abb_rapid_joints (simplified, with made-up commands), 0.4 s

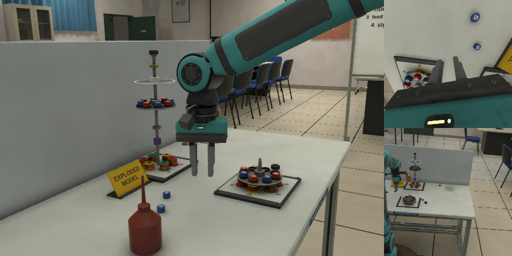R joints -4 -7 123 0 64 72, 550 37 73, 0 -1 -100, 92 39 -1, 26. Camera 152 695 358, 53 -82 -23, -84 -54 -2
MoveAbsJ [-4.5,-6.6,122.7,-0.4,63.9,71.6], v10, fine, tool0;
g_MoveTo 25.9;

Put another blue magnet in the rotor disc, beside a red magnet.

MoveAbsJ [-7.0,1.9,117.1,0.1,60.9,72.1], v200, fine, tool0;
